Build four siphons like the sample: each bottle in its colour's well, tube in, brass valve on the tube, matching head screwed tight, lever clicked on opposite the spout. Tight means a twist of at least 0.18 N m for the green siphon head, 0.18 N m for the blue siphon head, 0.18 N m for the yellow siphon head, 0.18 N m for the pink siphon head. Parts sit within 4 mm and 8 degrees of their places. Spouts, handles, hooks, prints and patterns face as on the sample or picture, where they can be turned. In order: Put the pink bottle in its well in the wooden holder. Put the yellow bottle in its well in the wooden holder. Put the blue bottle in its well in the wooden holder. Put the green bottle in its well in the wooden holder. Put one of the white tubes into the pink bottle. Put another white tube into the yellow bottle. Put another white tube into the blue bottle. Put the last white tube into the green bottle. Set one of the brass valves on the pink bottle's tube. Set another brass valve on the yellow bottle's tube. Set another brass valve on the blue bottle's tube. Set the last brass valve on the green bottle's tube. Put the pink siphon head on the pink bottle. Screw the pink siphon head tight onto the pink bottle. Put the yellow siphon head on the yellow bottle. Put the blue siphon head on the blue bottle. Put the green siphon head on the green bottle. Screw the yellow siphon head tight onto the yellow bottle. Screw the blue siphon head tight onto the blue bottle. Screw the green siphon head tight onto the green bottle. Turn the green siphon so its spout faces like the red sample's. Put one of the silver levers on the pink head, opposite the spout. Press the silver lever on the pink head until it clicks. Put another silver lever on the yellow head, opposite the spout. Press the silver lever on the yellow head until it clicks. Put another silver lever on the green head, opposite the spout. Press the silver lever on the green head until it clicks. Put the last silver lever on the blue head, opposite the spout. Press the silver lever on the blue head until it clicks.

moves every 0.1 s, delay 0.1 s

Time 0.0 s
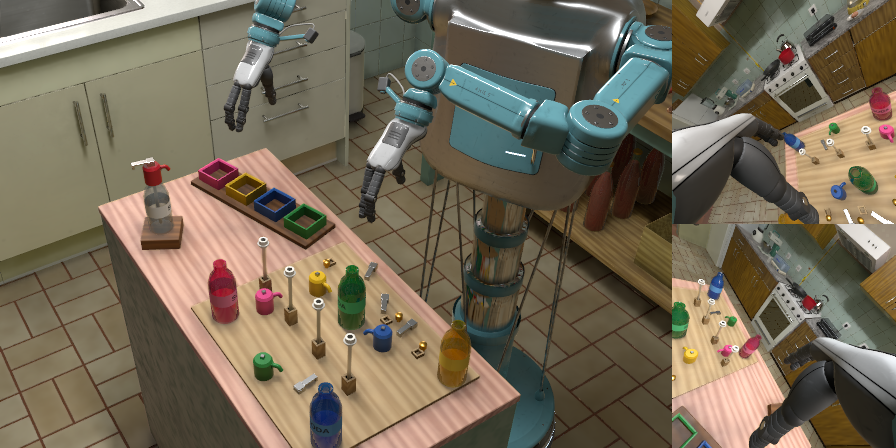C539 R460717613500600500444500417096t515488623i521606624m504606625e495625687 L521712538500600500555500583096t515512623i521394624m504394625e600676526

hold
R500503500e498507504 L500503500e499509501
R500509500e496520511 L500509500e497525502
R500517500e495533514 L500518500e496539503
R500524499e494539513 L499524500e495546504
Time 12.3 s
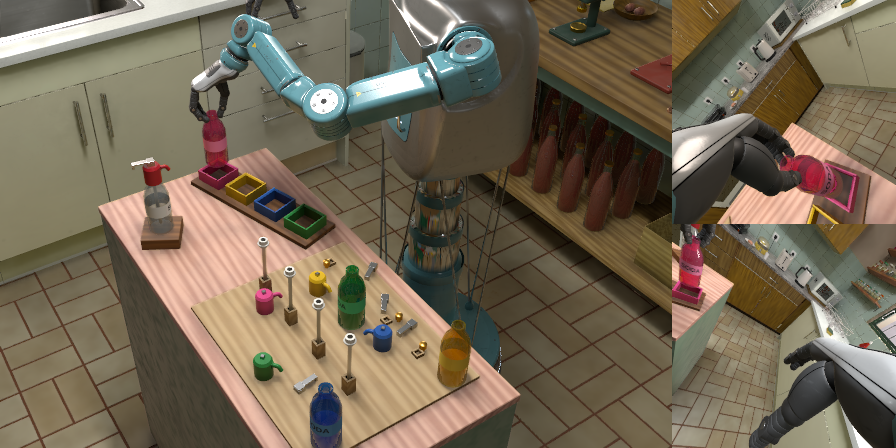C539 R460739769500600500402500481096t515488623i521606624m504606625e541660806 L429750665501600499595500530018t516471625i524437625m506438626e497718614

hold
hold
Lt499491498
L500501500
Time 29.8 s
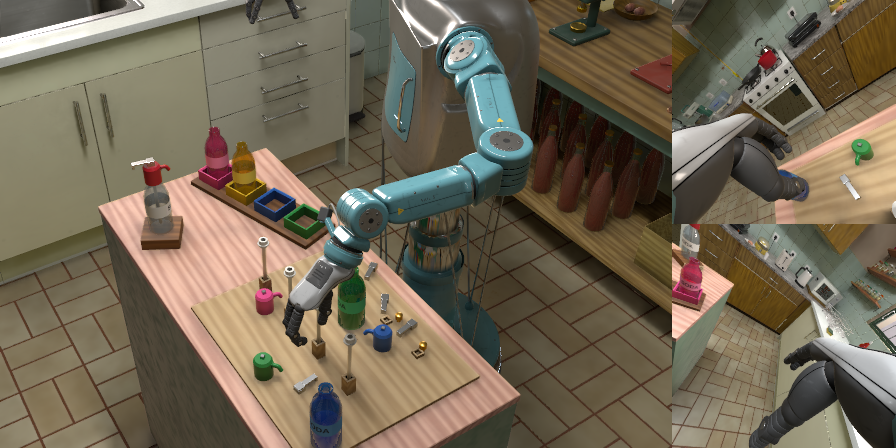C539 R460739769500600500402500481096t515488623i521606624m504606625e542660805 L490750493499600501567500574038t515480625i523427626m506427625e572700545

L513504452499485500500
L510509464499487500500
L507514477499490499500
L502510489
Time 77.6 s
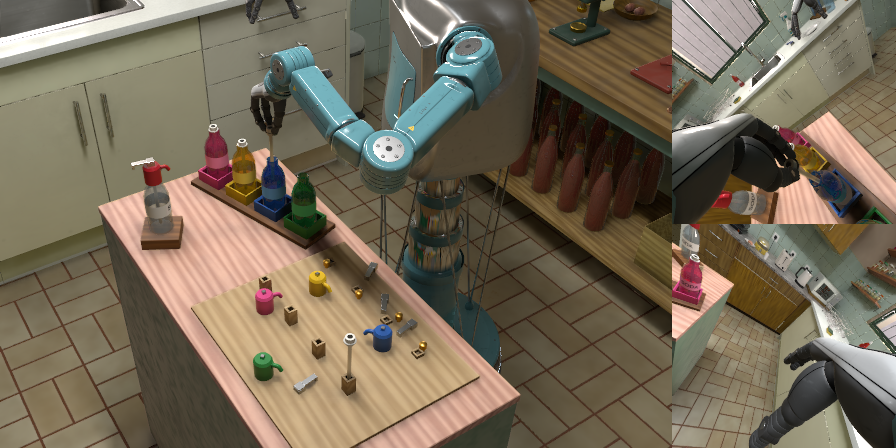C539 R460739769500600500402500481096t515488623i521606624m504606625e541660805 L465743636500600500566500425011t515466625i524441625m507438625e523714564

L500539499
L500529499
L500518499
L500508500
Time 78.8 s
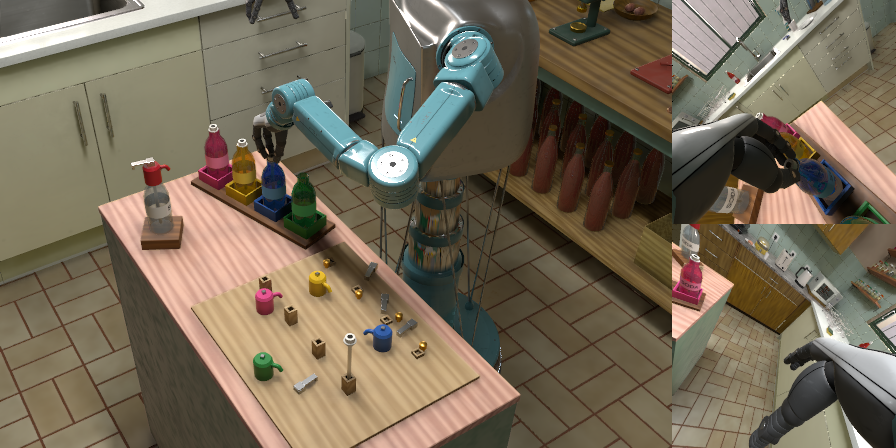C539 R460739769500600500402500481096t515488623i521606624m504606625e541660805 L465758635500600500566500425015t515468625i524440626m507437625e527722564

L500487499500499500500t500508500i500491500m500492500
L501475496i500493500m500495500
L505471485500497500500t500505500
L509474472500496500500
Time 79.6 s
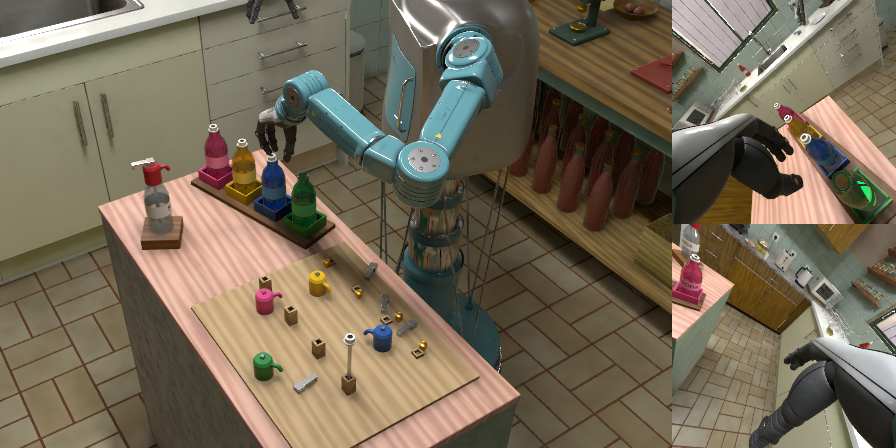C539 R460739769500600500402500481096t515488623i521606624m504606625e541660805 L471745616500600500573500431030t515476625i524431626m507430626e538713554

L517502449500494500500
L517502449500494500500
L516502449500495500500
L516502449499495500500
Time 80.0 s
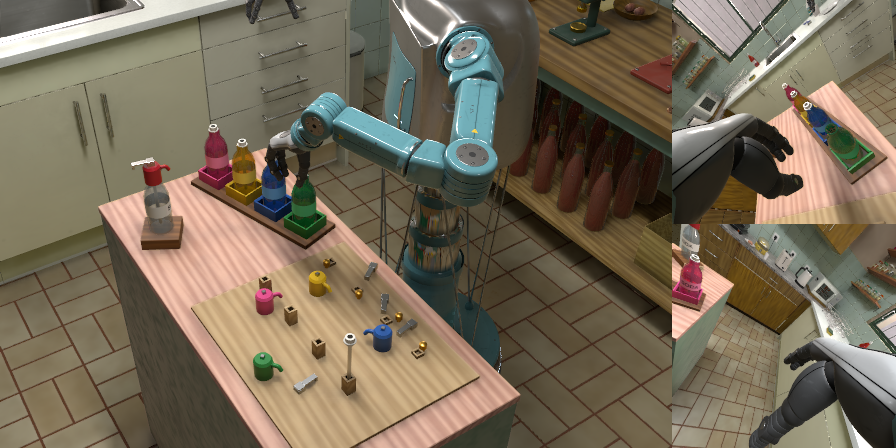C539 R460739769500600500402500481096t515488623i521606624m504606625e541660805 L478746594500600500578500438030t515476625i524431626m507430626e558707547

L516503449499494499500
L516502449500494499500
L516502449500495500500
L516502449500495500500
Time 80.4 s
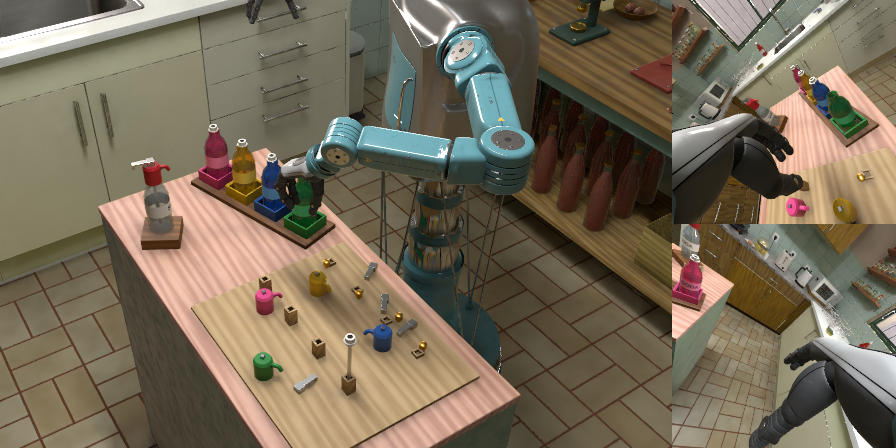C539 R460739769500600500402500481096t515488623i521606624m504606625e541660805 L485747572500600500583500444030t515476625i524431626m507430626e572700545

L516503449500494500500
L516502449500494500500
L517502449499495500500
L517502449499495500500
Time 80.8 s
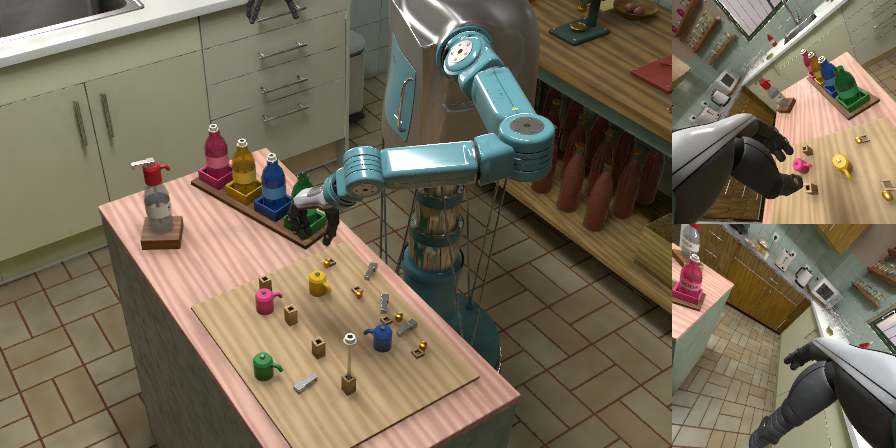C539 R460739769500600500402500481096t515488623i521606624m504606625e541660805 L492747550500600501587501451030t515476625i524431626m507430626e581693546

L517503449500494499500
L516502449500494499500
L516502450499495500500
L516503450499495500500
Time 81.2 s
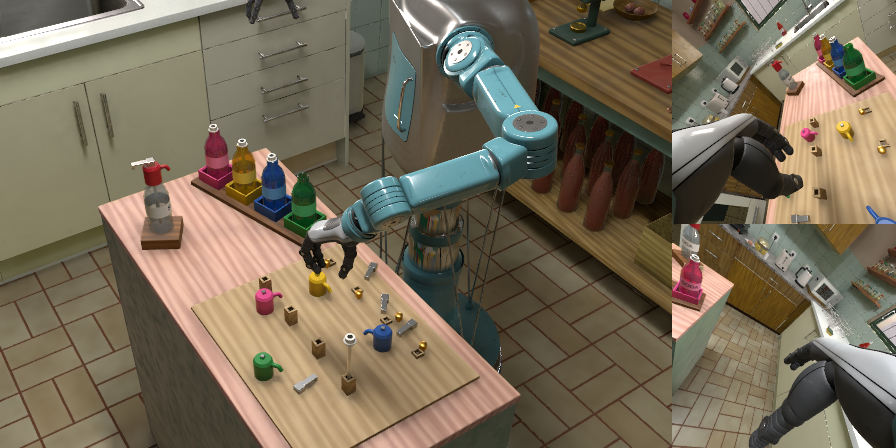C539 R460739769500600500402500481096t515488623i521606624m504606625e541660805 L499748528500600501591500458030t515476625i524431626m507430626e582692547

L516505450500494500500
L514507452500494500500
L511512463499495499500
L508515476499497499500
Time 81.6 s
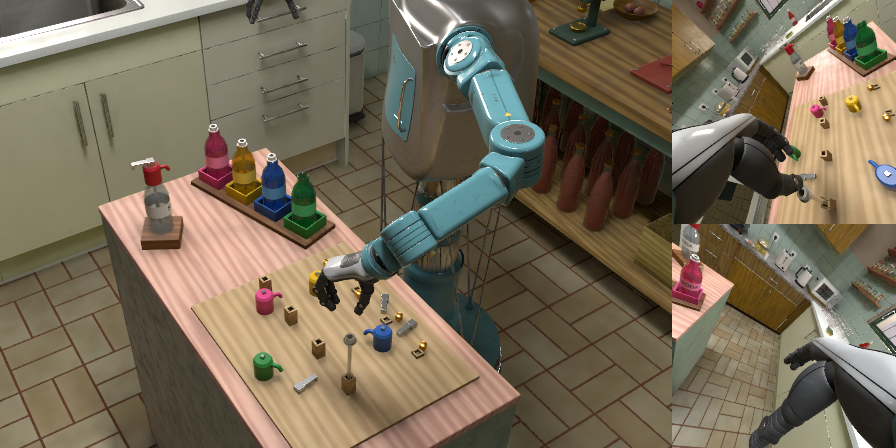C539 R460739769500600500402500481096t515488623i521606624m504606625e541660805 L505751507499600501594501466030t515476625i524431626m507430626e577697546

L504510489
L501504497499499500500
hold
hold
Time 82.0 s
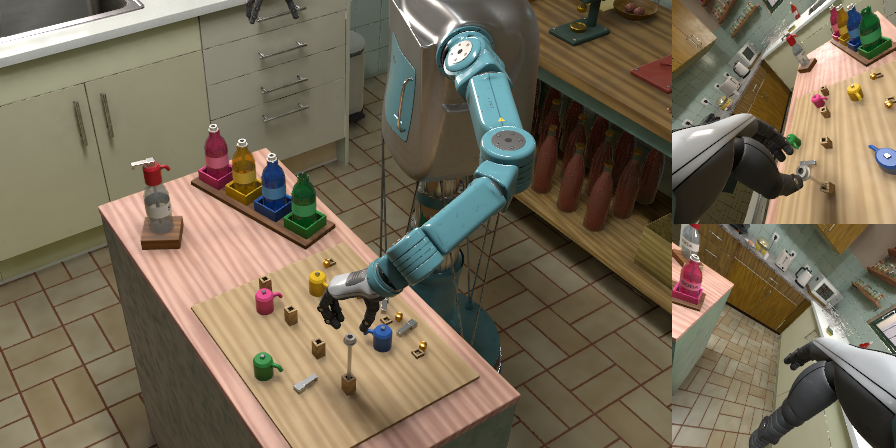C539 R460739769500600500402500481096t515488623i521606624m504606625e541660805 L507754503500600500595500468030t515476625i524431626m507430626e574700546

L499508499
L499515499
L499519500
L501517500t500494500i500505500m500503500
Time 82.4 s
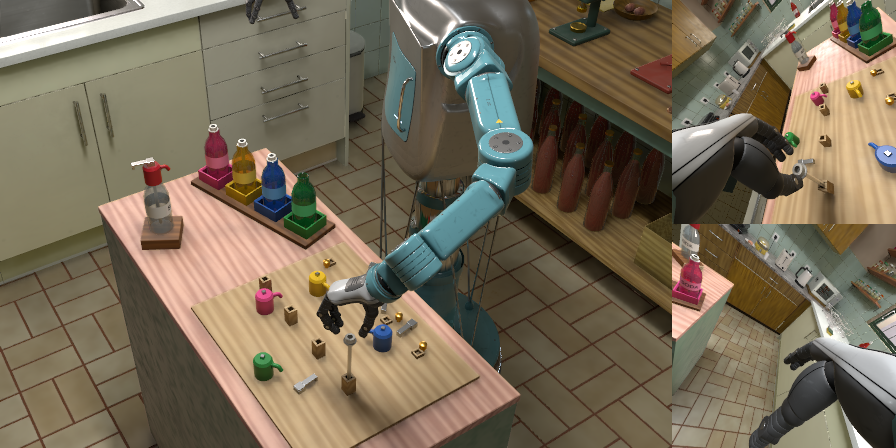C539 R460739769500600500402500481096t515488623i521606624m504606625e541660805 L506758503500600500595500468030t515476625i524431626m507430626e573701546

L501512500t500492500i500507500m500506500
L500505500i500507500
Lt500494500i500507500m500506500
L499500500t500494500i500507500m500506500
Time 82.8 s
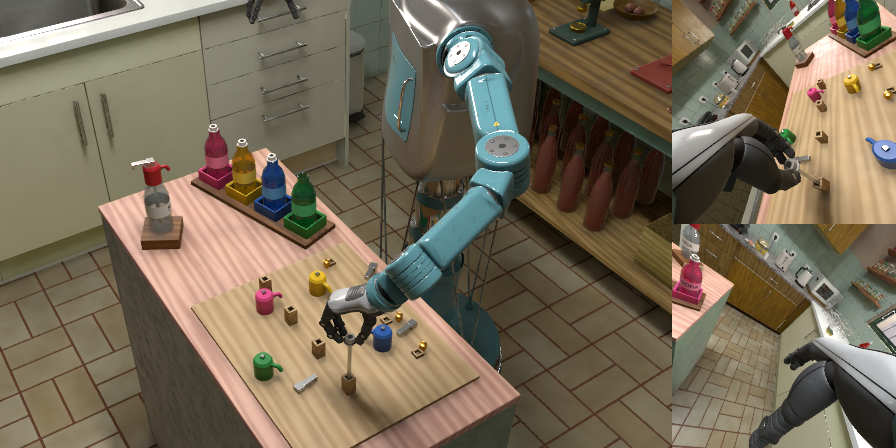C539 R460739769500600500402500481096t515488623i521606624m504606625e541660805 L507763503500600500595500468017t515469625i524438626m507436626e572702546

Lt500496500m500506500
Lt500496499i499504499m500501499
Lt501492497i499504498m499502498
Lt501491497
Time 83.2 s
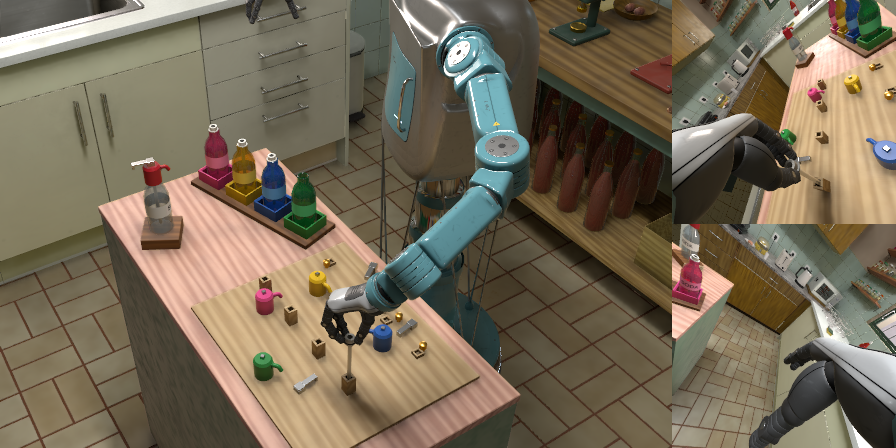C539 R460739769500600500402500481096t515488623i521606624m504606625e541660805 L506763503500600500595500468013t515468625i525442626m507439626e572702546

hold
Lt501493498m500503499
Li499505499
L500498500
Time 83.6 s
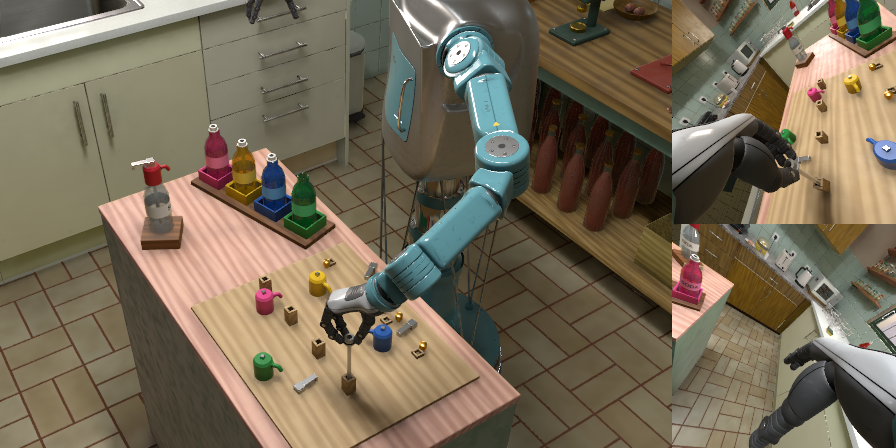C539 R460739769500600500402500481096t515488623i521606624m504606625e541660805 L506763503500600500595500468012t515467625i525441626m506439625e572702546

L500490500
L500480500
L501469500
L500462501
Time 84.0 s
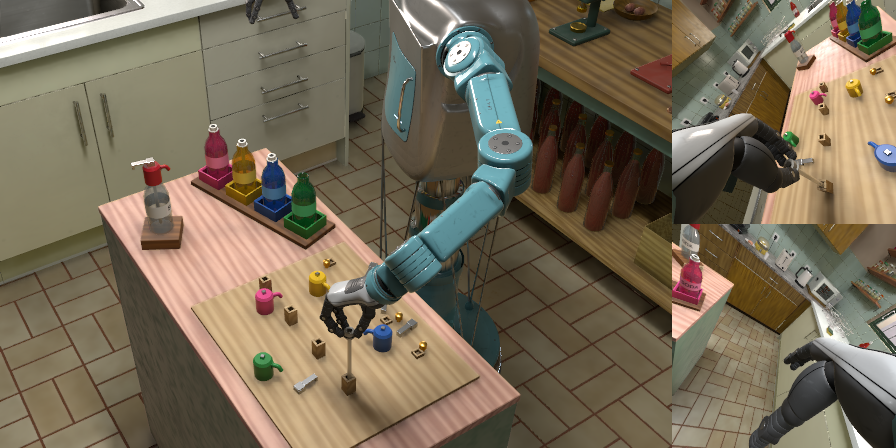C539 R460739769500600500402500481096t515488623i521606624m504606625e541660805 L506759503500600500595500468011t515467625i525442626m506439625e573701546

L498466508500503499500
L496474518500506499500
L494481532500509500500
L491484544501511501500
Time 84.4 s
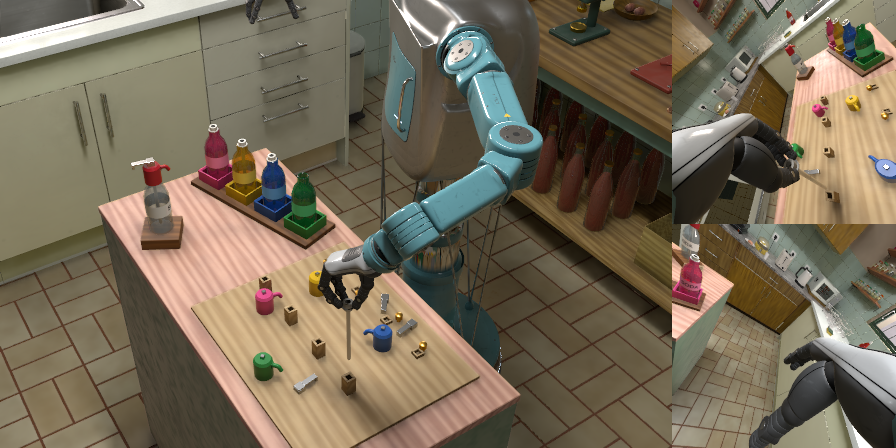C539 R460739769500600500402500481096t515488623i521606624m504606625e541660805 L505744508501600499593499462011t515467625i525442626m506439625e575697546

L490486550501513500500
L489488551500513500500
L489489551501513500500e507498500
L490489551501513500500e502502500
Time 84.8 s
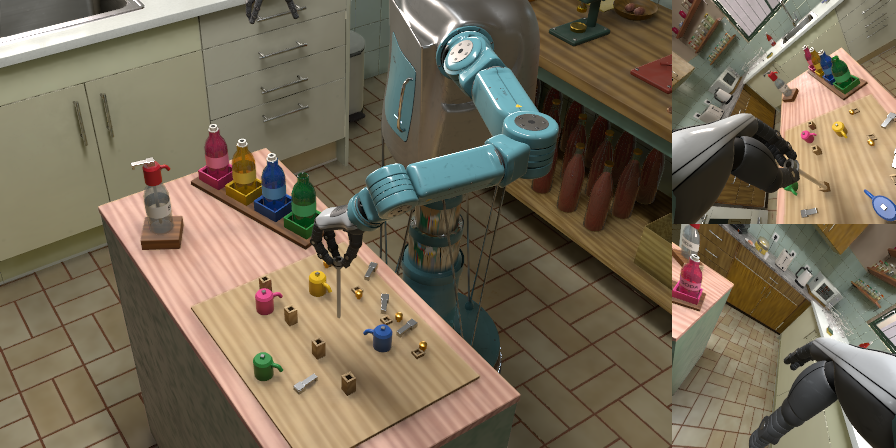C539 R460739769500600500402500481096t515488623i521606624m504606625e541660805 L501738530500600499584499446011t515467625i525442626m506439625e582692546

L490488551501513500500
L491488551501513500500
L491488551501513500500
L490489551501513500500
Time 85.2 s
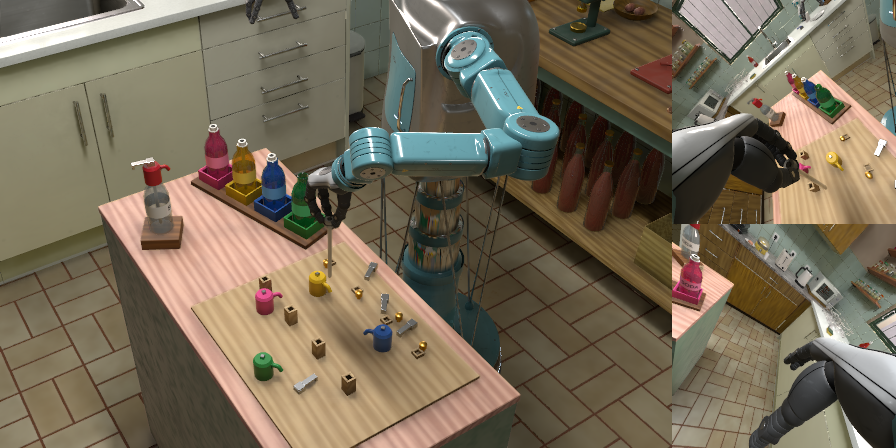C539 R460739769500600500402500481096t515488623i521606624m504606625e541660805 L497733551500600499572499431011t515467625i525442626m506439625e581693546

L490488551501513500500
L491488551500513500500
L491489551500512500500
L491489551501512500500
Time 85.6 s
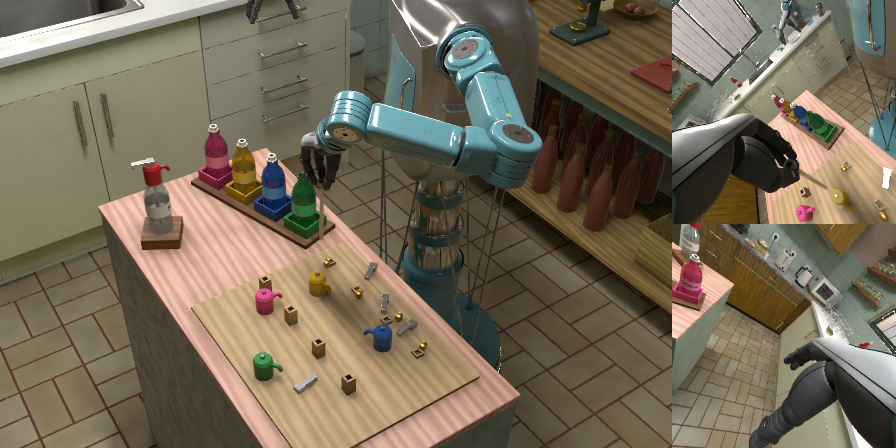C539 R460739769500600500402500481096t515488623i521606624m504606625e541660805 L493728574500600499558499418011t515467625i525442626m506439625e574696545

L491488551501513500500e466509501
L491488551501513500500
L491488551501513500500
L491489551501513500500
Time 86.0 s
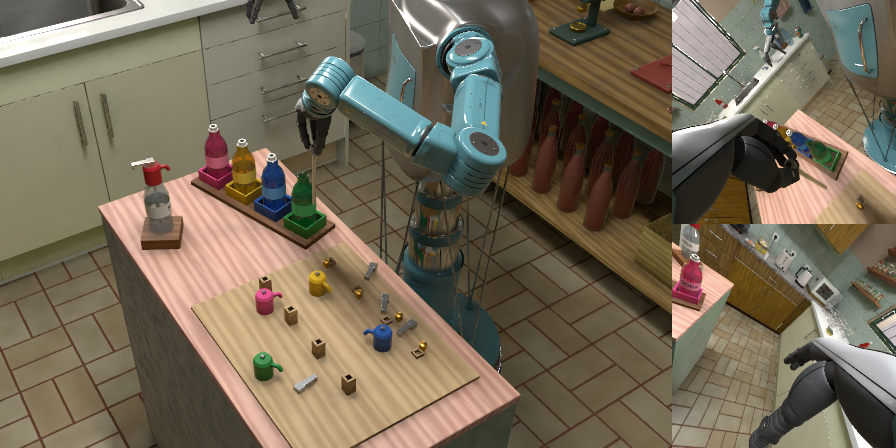C539 R460739769500600500402500481096t515488623i521606624m504606625e541660805 L490723596500600499541499409011t515467625i525442626m506439625e559701546

L491491551500512501500
L492495548500512500500
L494502536501510500500
L497508523501507500500
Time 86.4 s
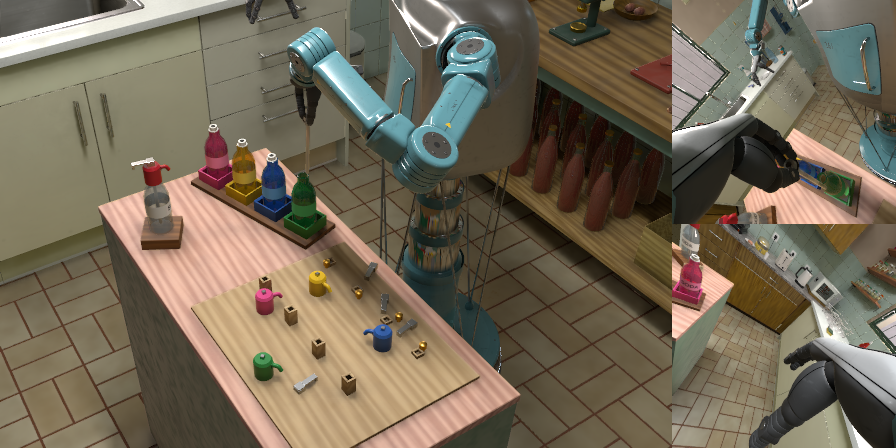C539 R460739769500600500402500481096t515488623i521606624m504606625e541660805 L486720617500600499524499403011t515467625i525442626m506439625e539704552

L499508511
hold
hold
hold
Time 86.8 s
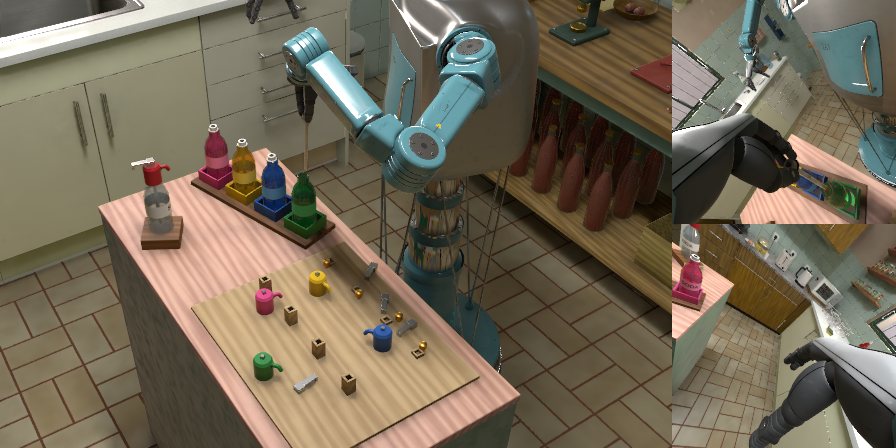C539 R460739769500600500402500481096t515488623i521606624m504606625e541660805 L486722621500600500520500402011t515467625i525442626m506439625e535705554

L496502498501500499500
L492505496502500497500
L492510497502500496500
L495516498501500497500
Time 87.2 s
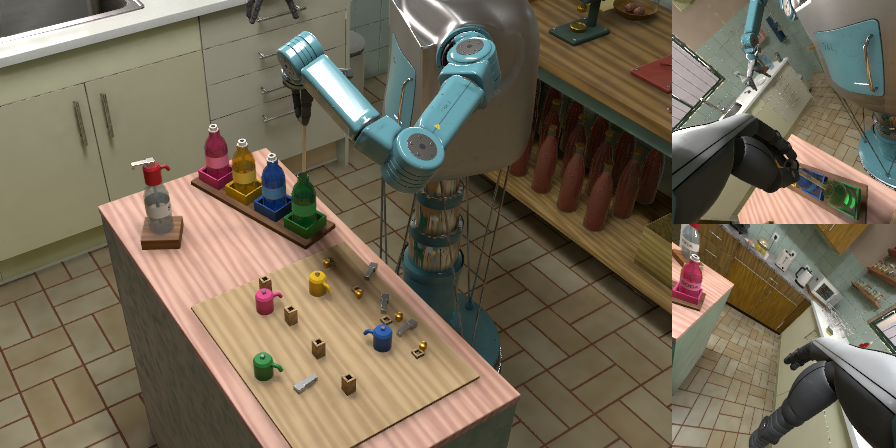C539 R460739769500600500402500481096t515488623i521606624m504606625e541660805 L484723620502600501520501402011t515467625i525442626m506439625e534706555

L498526499
L500534500
L500542500
L500545500500500500500e511514498
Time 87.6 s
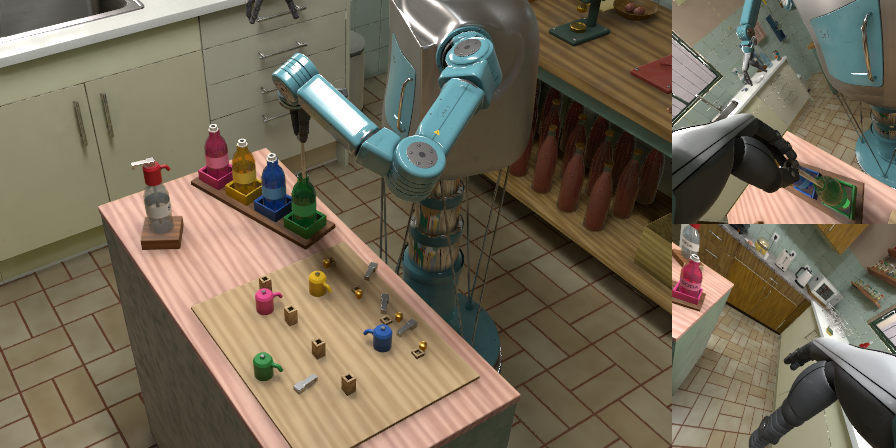C539 R460739769500600500402500481096t515488623i521606624m504606625e541660805 L483736620505600502520501402011t515467625i525442626m506439625e535711555

L500545500e510513499
L500542500
L500532500
L500521500
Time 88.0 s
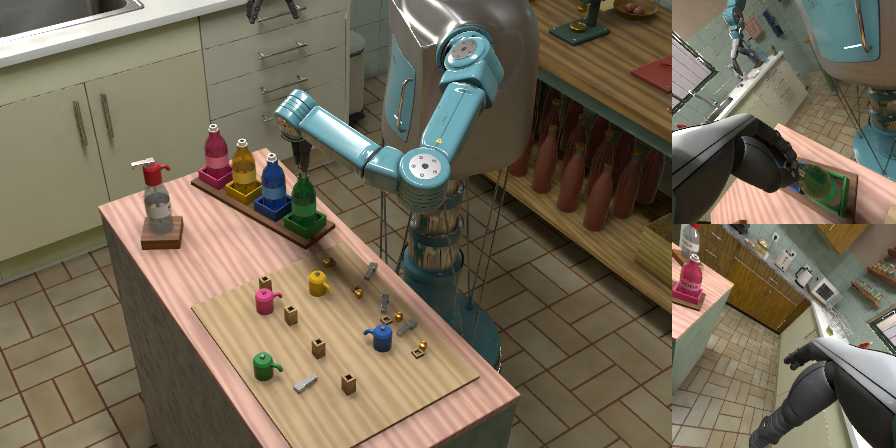C539 R460739769500600500402500481096t515488623i521606624m504606625e541660805 L483754620505600502520501402011t515467625i525442626m506439625e539717555

L500510500
hold
hold
L500500500500501500500t501497499i499503499m500501499
L500500500500502500500t500499500i500500501m500501500
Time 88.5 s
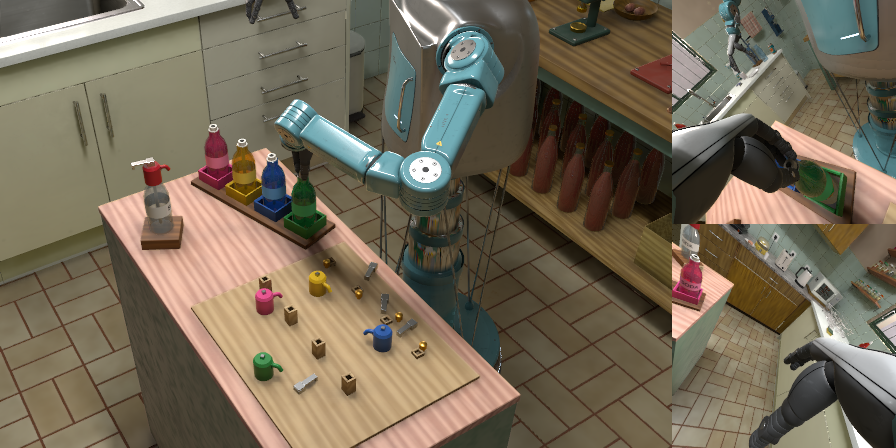C539 R460739769500600500402500481096t515488623i521606624m504606625e541660805 L483758620505600502520501402011t515467625i525442626m506439625e540719555

L500500500500501500500t500501500i500499500m500499500
L500500500500499500500t500501500i500498500m500498500
Lt500502500i500497499m500497500
L500499500500499500500t500503500i500497500m500496500
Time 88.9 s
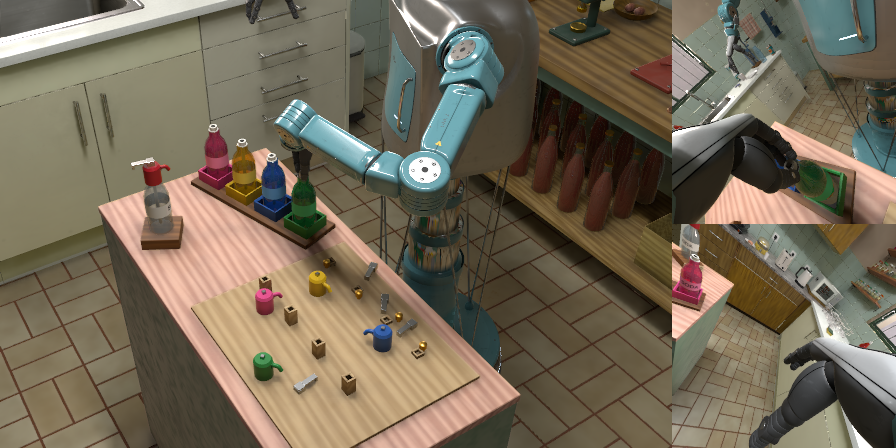C539 R460739769500600500402500481096t515488623i521606624m504606625e541660805 L483758620505600502519501402014t515469625i525441627m506438625e540719555

L500490500500499500500t500508500i500490499m500492500
L501482497500498500500t500501499i499497499m500499500
L506483485500494500500t501502499i499496499m500498500
L511490472499489500500t501500500m500501500
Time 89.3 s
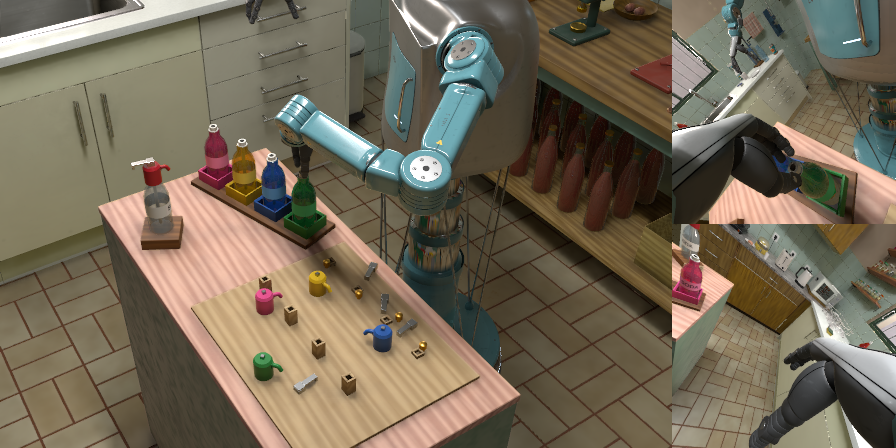C539 R460739769500600500402500481096t515488623i521606624m504606625e541660805 L483754619505600502521501402026t514474625i525434626m506432625e541718554

L516497460499486501500
L518504454499484501500
L518513454499483501500
L516521458499482501500
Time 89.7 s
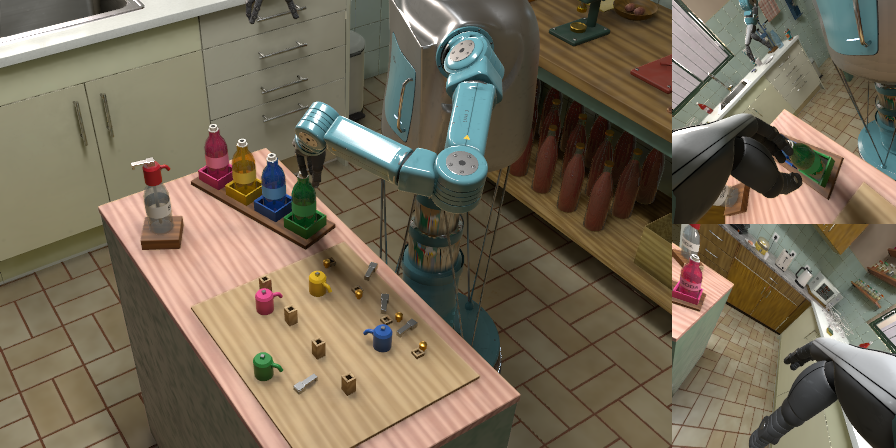C539 R460739769500600500402500481096t515488623i521606624m504606625e541660805 L489752604503600502540501408026t515474625i524432625m506433625e557711548

L513532465499482501500
L510541474499483501500
L506547483498483501500
L504548490498483501500
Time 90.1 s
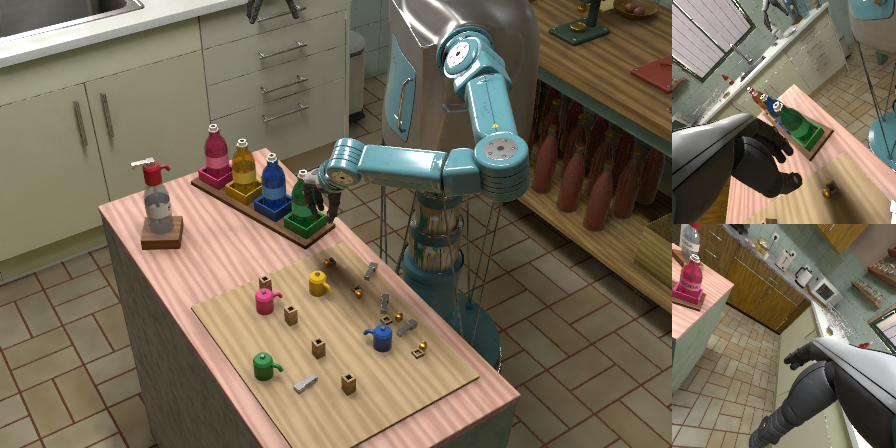C539 R460739769500600500402500481096t515488623i521606624m504606625e541660805 L495765589501600502562500422026t515474625i524432625m506433625e573703546

L502541495499486501500
L501530498499490501500
L500516499499495501500
L500505500
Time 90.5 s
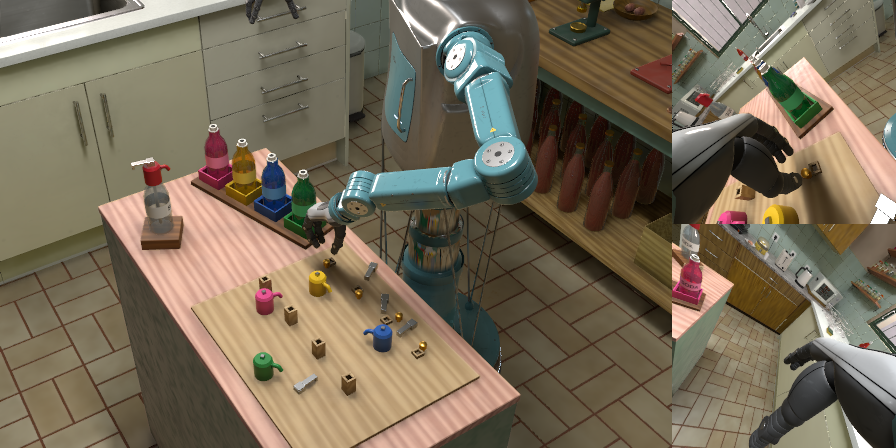C539 R460739769500600500402500481096t515488623i521606624m504606625e541660805 L496783585500600500577500436026t515474625i524432625m506433625e574706546

hold
hold
L500500500
L500502500
L500508501500499500500
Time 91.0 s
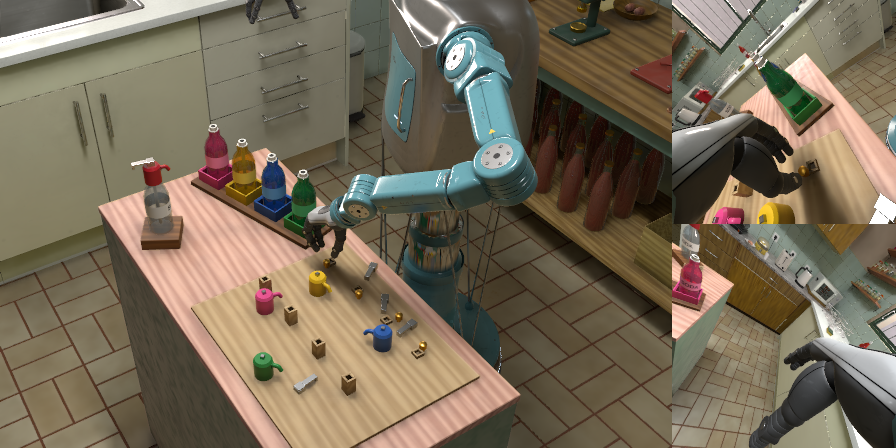C539 R460739769500600500402500481096t515488623i521606624m504606625e541660805 L496784585500600499578500437026t515474625i524432625m506433625e574706546

L501515502501499499500
L500519501
L500518500t500497500i500502500m500503500
L500512500t500494500i500504500m500505500
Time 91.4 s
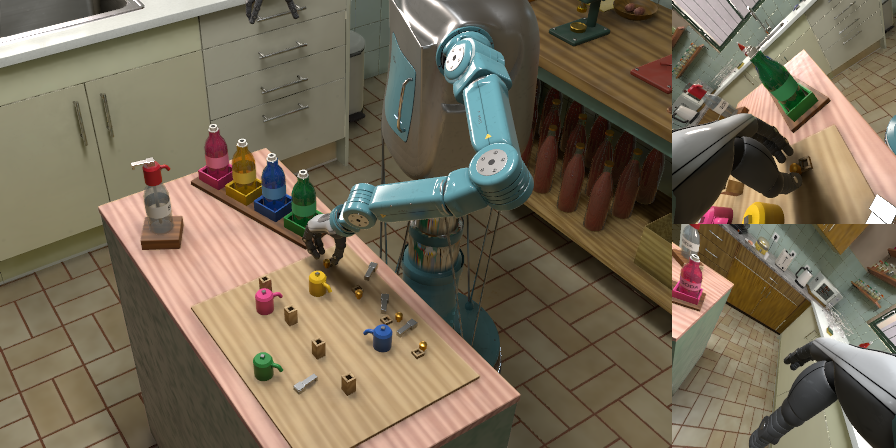C539 R460739769500600500402500481096t515488623i521606624m504606625e541660805 L496791586500600501578500438026t515474625i524432625m506433625e573709547

L500505500i500504500m500505500
L500501500t500495500i500505500m500505500
Lt500495500i500504500m500505500
Lt500495500i500505500m500505500
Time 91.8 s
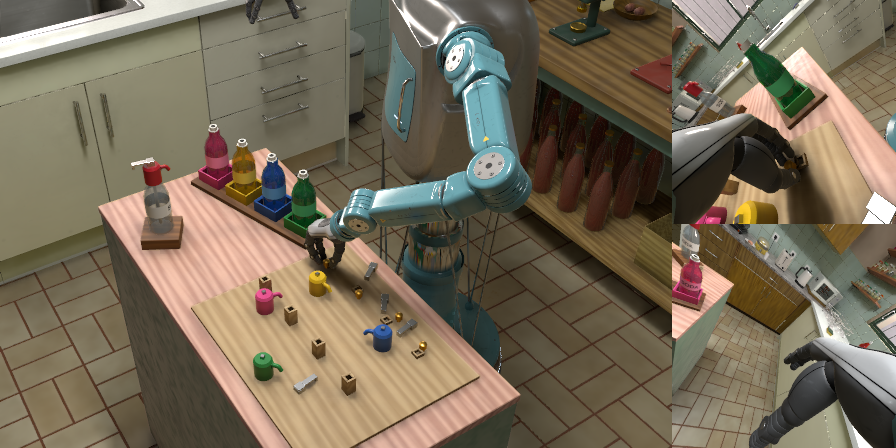C539 R460739769500600500402500481096t515488623i521606624m504606625e541660805 L496793586500600500578500438015t515468625i524437625m506438625e572711547

L500500500i500505500
Lt500498499i499500500m500501499
Lt500495498i499501499m500502498
hold
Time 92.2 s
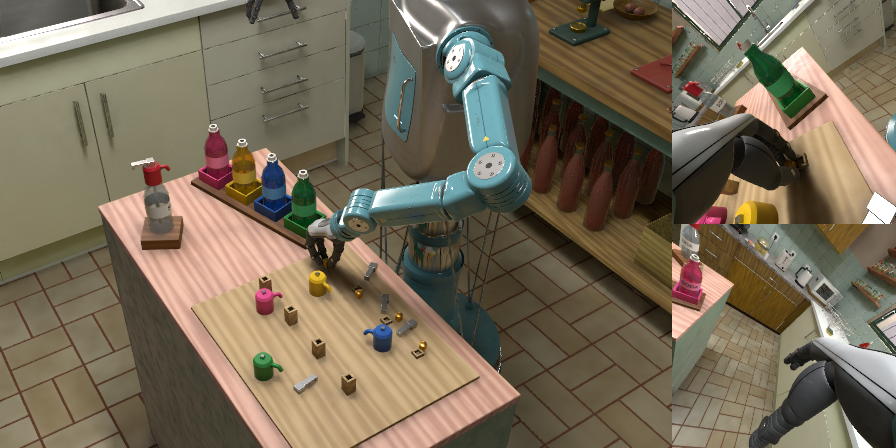C539 R460739769500600500402500481096t515488623i521606624m504606625e541660805 L496793586500600500578500438010t516465625i524440626m506441626e572711547

Lt500495499i500502500m500504499
Li500503499
L500498500
L500490500
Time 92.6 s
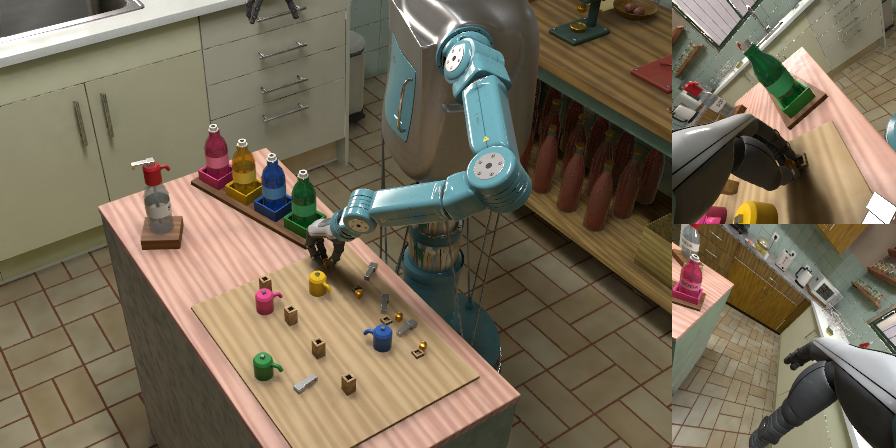C539 R460739769500600500402500481096t515488623i521606624m504606625e541660805 L496793586500600500578500438009t516464625i524440625m506441626e572711547

L499479500t499495498
L497465503500499500500t499494498i500501500
L495456507
L490453513500499500500
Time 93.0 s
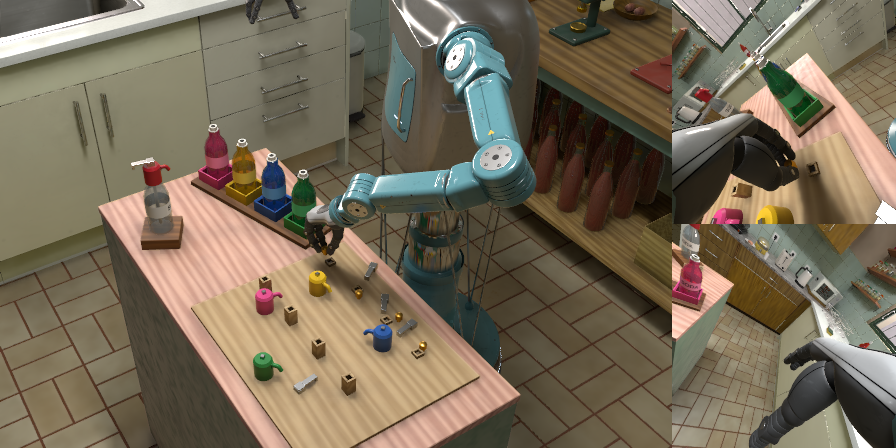C539 R460739769500600500402500481096t515488623i521606624m504606625e541660805 L495782587500600500579500438008t516464624i524441625m506441626e574707546

L483453519
L477459527500499500500e479509500
L472467533e465517503
L468475538500499500500
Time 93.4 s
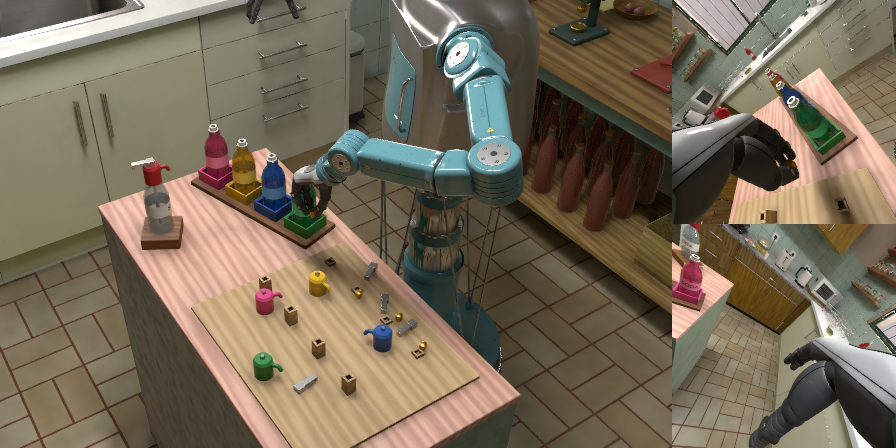C539 R460739769500600500402500481096t515488623i521606624m504606625e541660805 L487763596500600500580500439008t515464624i524441625m506441626e570706546

L466481540
L465486541500499500500
L465488542500499500500
L465489542500499501500
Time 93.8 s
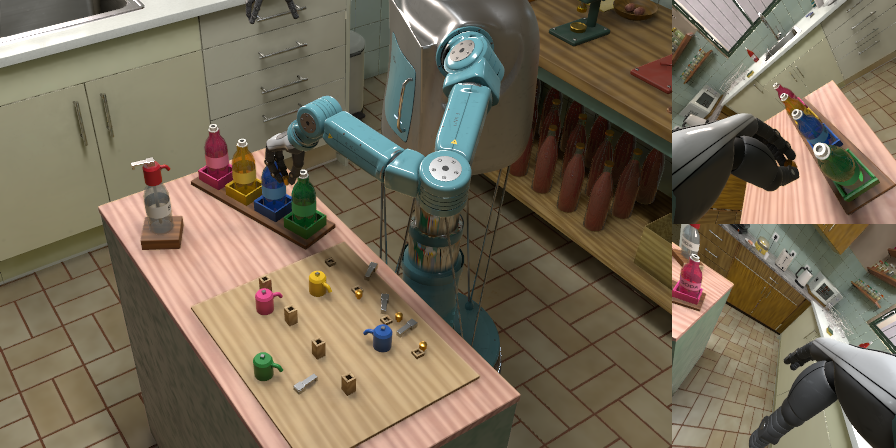C539 R460739769500600500402500481096t515488623i521606624m504606625e541660805 L473755613501600500580499440008t515464624i524441625m506441626e549716551

L465489542500498501500
L465490542
L465489542e455499534
L465489542500499501500e458495536
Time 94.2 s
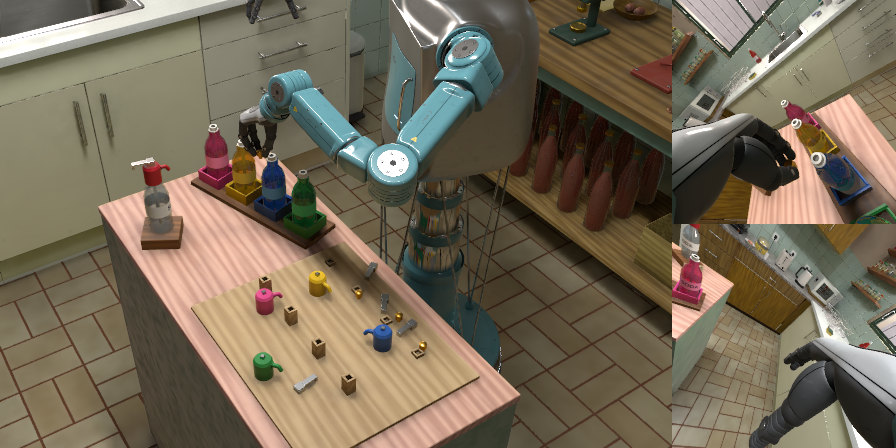C539 R460739769500600500402500481096t515488623i521606624m504606625e541660805 L458751632501600500581499442008t515464624i524441625m506441626e526721564

L465489542t500495499m500505498e461494538
L465490542501499500500e464493541
L465489542501499500500
L465491541500499501500
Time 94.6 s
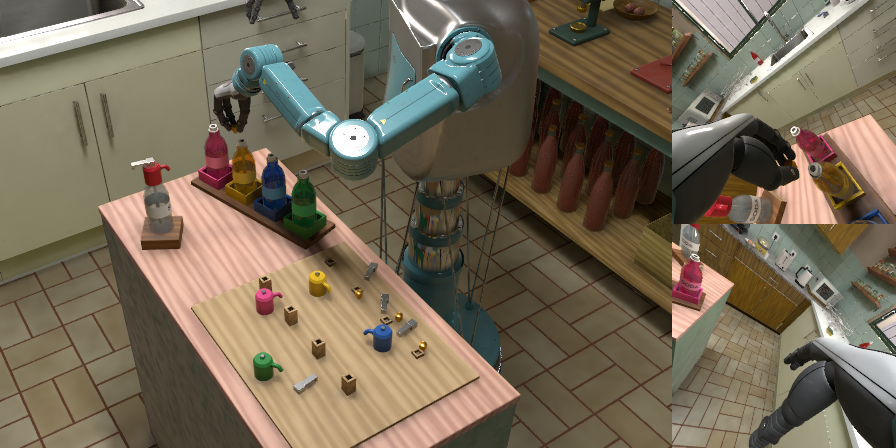C539 R460739769500600500402500481096t515488623i521606624m504606625e541660805 L445747648501600500582499443008t516465625i524441625m507441626e509718581

L467495539500499501500
L474503530500499501500
L483509519
L492509508
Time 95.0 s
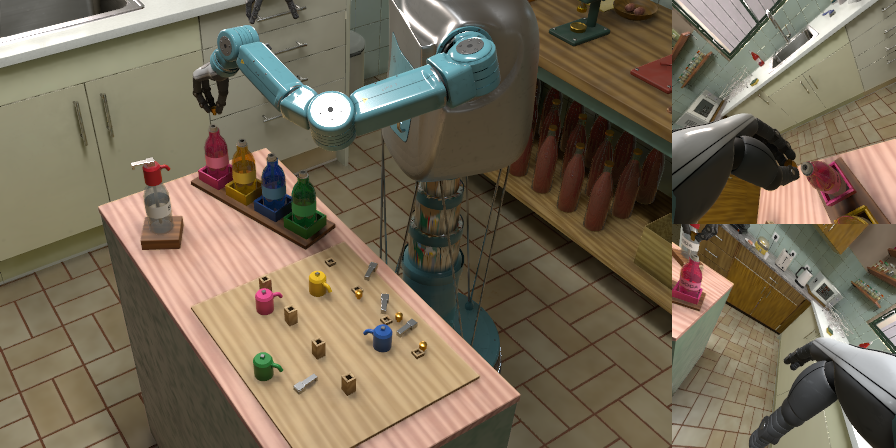C539 R460739769500600500402500481096t515488623i521606624m504606625e541660805 L430745665501600500583499444008t516465625i524441625m507441626e499714599

L498504502
hold
hold
L499506499t500493498
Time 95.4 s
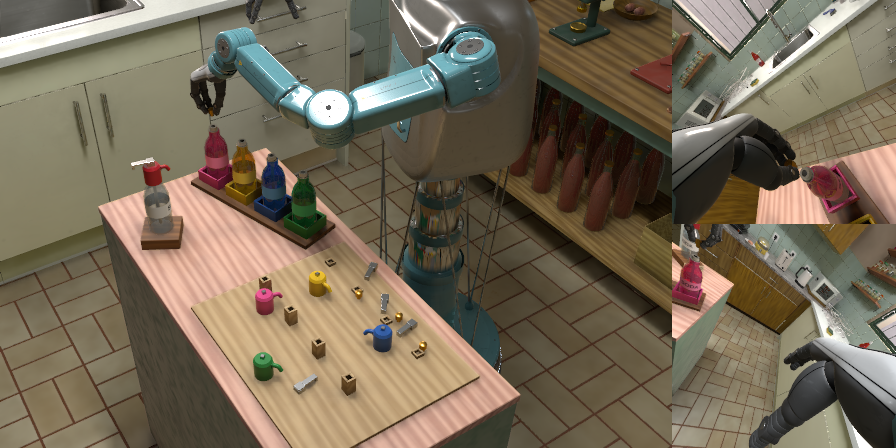C539 R460739769500600500402500481096t515488623i521606624m504606625e541660805 L429747666500600500583500444008t516465625i524441625m507441626e498715602

L499512499t500491497i499503499m499506497
L500515499
L500513499
L500511500
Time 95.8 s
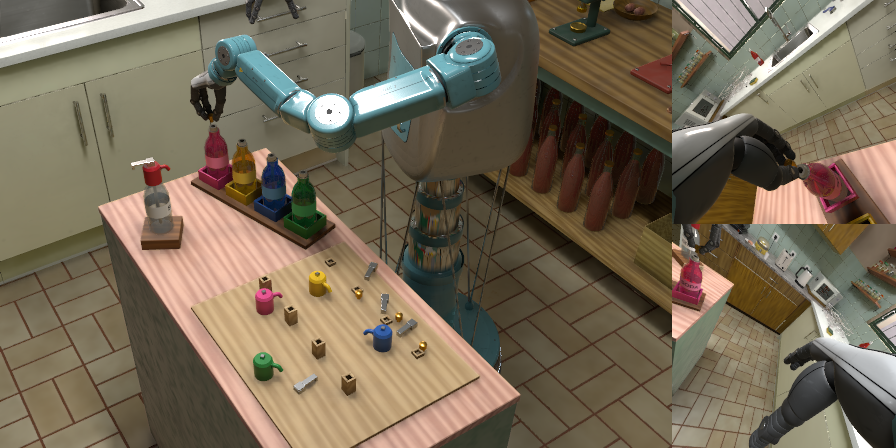C539 R460739769500600500402500481096t515488623i521606624m504606625e541660805 L429752666500600500583500444007t516464624i523441625m506442625e499717602

L500508500i500503499
hold
hold
L500500500
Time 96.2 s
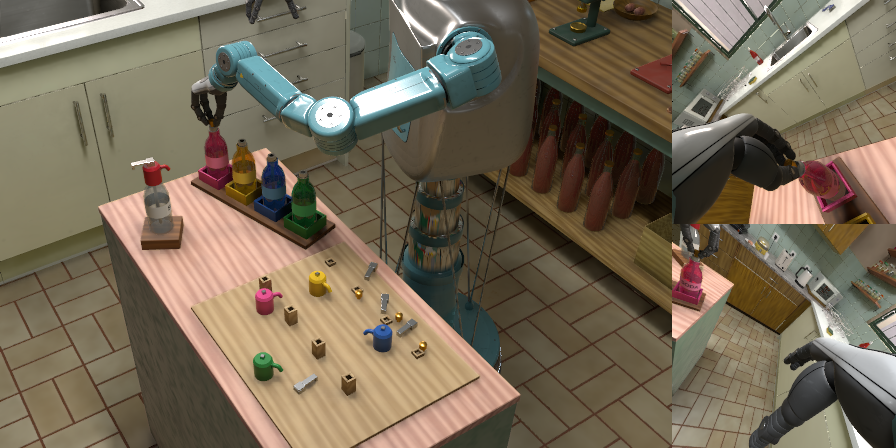C539 R460739769500600500402500481096t515488623i521606624m504606625e541660805 L429754666500600500583500444007t516464624i524441625m506442625e499719602

hold
Lt500494498i500502499m500504498
L500502500t500498500i500501500m500502500
L500503500500501500500t500501500i500499500m500499500
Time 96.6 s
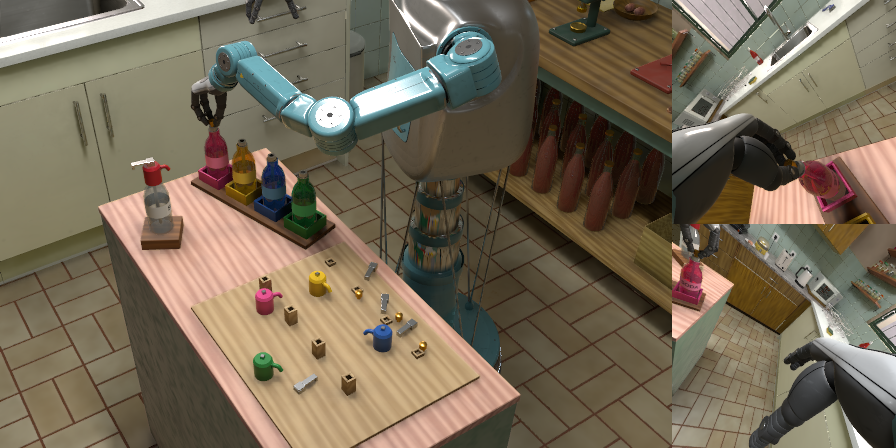C539 R460739769500600500402500481096t515488623i521606624m504606625e541660805 L429754666500600500583500444008t516464624i524441625m506442625e500719602

Lt500501500i500498500m500499500
L500500500500499500500t500501500i500498500m500498500
Lt500502500i500497500m500498500
L500498500t500506499i500494500m500494499
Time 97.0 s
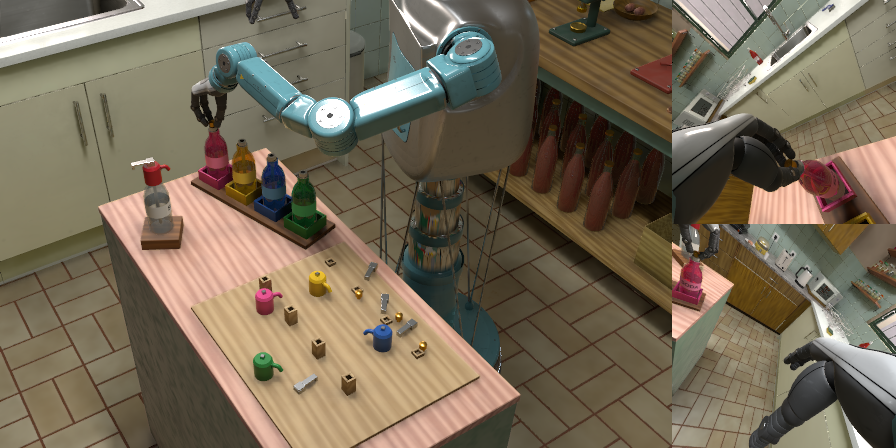C539 R460739769500600500402500481096t515488623i521606624m504606625e541660805 L429755666500600500583500445011t516466625i524439625m506440626e500719602

L500487500t500507499i500494500m500493499
L502476498500499500500t500506500m500495500
L509474490500497500500
L516479480500495500500e506492475
